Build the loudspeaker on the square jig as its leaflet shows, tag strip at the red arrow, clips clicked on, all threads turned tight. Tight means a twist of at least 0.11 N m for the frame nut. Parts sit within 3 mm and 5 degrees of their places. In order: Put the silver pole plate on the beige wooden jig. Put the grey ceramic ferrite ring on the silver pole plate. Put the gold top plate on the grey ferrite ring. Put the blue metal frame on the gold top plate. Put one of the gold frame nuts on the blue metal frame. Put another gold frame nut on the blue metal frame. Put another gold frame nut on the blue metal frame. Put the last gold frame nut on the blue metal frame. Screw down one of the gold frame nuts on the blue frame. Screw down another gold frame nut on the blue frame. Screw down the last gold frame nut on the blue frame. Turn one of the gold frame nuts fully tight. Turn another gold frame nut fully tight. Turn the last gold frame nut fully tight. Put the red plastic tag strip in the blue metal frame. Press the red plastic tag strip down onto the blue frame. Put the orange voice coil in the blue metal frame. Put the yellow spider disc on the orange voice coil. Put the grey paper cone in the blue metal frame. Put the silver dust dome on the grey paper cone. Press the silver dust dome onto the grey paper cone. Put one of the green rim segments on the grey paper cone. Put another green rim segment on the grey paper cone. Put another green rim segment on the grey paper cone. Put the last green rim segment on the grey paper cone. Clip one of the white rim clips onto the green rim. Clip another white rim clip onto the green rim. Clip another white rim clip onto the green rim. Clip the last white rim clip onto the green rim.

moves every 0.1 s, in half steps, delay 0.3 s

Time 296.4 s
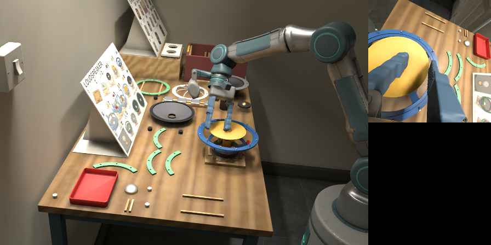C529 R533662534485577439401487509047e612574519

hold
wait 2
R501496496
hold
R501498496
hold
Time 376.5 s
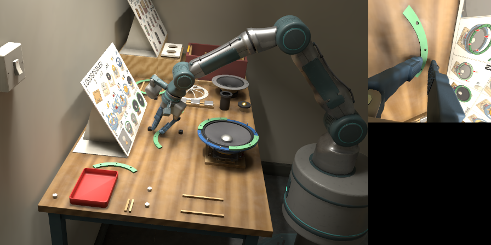C529 R485685567465592514414462534018e592581556

R503504500
R503504500500500500496
R503506500
R504506498
R506508482500498500500
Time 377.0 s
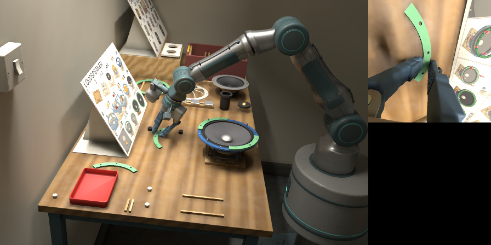C529 R485688567464592515414461534017e591582556

R508504463500496500500
R514506443498494499500
R518508428498492499500
R519508421
R519508421501496498500
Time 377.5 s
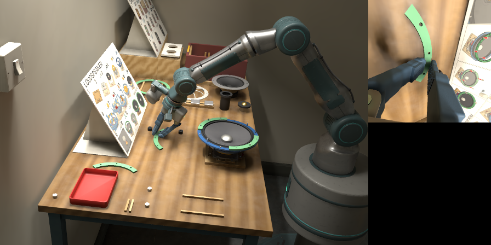C529 R486688564464592514414461533011e592581554

R520508422
R522508420
R520508422
R525510423
R529510424
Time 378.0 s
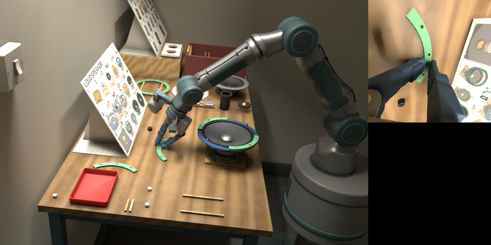C529 R490688544463592513412461529013e594580546

R536508424
R541508428500496500500
R547508433500490500500
R551506438499486502500
R560506443497482500500
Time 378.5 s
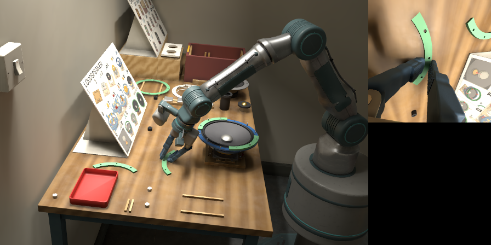C529 R496688524464592512412462529011e597579537

R565506449498474499500
R570506453500470500500
R573506455500466500500
R575506459500464497500
R572506463500462497500
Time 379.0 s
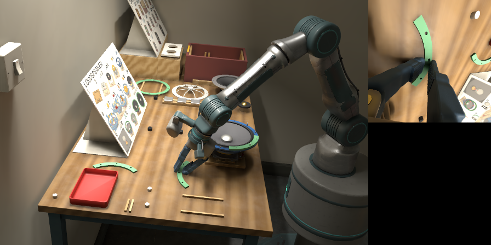C529 R509688508462592506409461515013e606574533

R568506464500460500500
R567506463500460497500
R567506466500460497500
R565506465500460497500
R565508465500460497500
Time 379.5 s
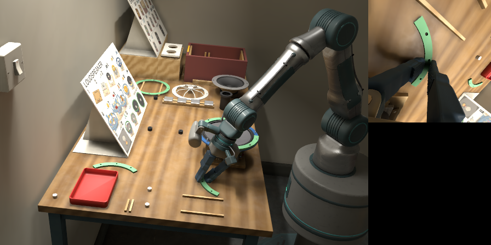C529 R526688497461592494409461484013e617568534

R563508465500460497500
R564508466500460497500
R565510462500460497500
R565508462500460497500
R565508459500460497500
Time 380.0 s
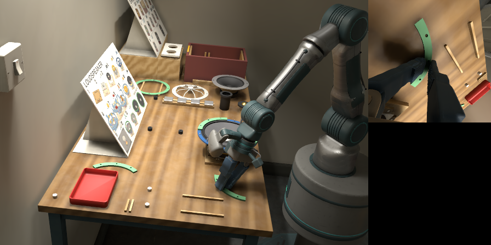C529 R542688488466592481421461453011e625565535

R566508458500460497500
R565510452500460497500
R563508452498462496500
R554510456498468496500
R543510465497476498500
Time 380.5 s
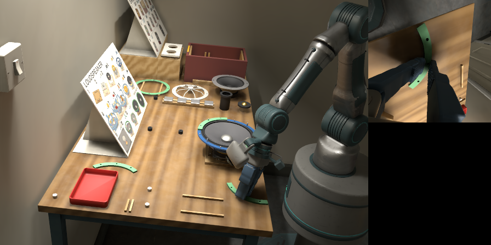C529 R557688478475592471443462427012e630563535

R526508480498486499500
R515510491
hold
hold
R515508497
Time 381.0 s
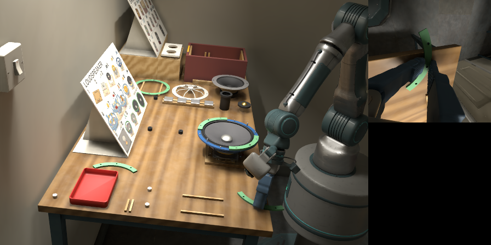C529 R568688469483593466462462416012e632563533

R521508496
R520506498
R511502499500500497507
hold
hold
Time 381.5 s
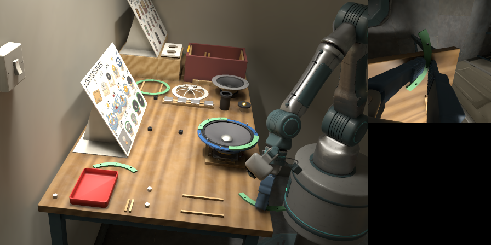C529 R570688468484592465463462416011e633562534

R506504502
hold
R505502504
R506496502502498501510
R512490501504494498500
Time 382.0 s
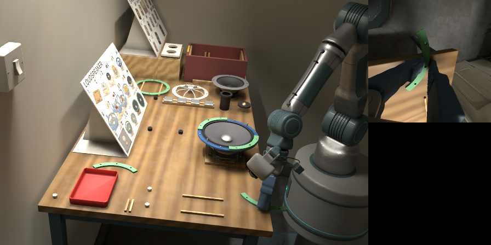C529 R571688467485592465462462416015e633562534

R516490502510488497500
R517488501515482497500
R524494501521478493500
R524498501522476494500
R524500501522476494500
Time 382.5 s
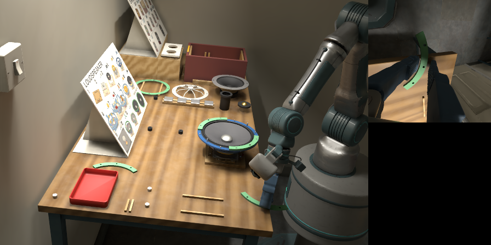C529 R573686468488594469467467412025e634562534

R527500501522476494500
R524500501524476496500
R523500500522474497500
R523502500521476499500
R514500501513486500500
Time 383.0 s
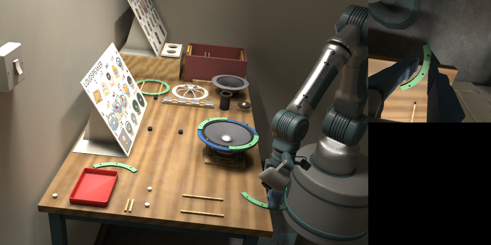C529 R579686468498599488487488402025e633563529

hold
hold
hold
R503498500
hold
